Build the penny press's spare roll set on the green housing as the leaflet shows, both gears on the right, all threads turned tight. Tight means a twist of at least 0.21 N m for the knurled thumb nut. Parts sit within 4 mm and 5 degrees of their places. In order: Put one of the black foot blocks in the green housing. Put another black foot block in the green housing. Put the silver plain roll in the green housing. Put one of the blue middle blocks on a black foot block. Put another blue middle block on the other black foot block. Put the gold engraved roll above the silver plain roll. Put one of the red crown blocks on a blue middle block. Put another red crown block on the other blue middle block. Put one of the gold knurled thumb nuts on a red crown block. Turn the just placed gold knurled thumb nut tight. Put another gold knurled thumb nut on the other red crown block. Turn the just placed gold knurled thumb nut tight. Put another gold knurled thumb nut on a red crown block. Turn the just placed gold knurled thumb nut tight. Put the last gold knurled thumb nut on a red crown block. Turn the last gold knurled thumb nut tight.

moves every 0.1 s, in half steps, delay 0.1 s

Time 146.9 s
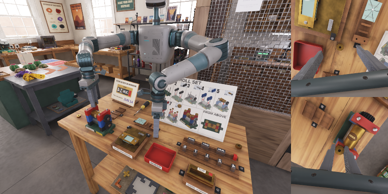C527 R423600421500600500466500406026e403522503 L514617386500600500511500599104e588522422

R499496504500654500500
R499496504500654500500
R499496504500654500500
R501496504500652500500
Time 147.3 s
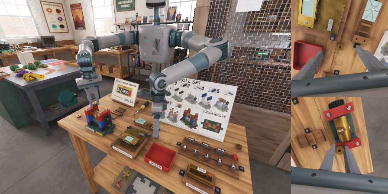C527 R423600420500600500408500461026e403522503 L514617386500600500511500599104e588522422

R501496504500632500500
R501496504500608500500
R501496504500590500500
R501496504500580500500
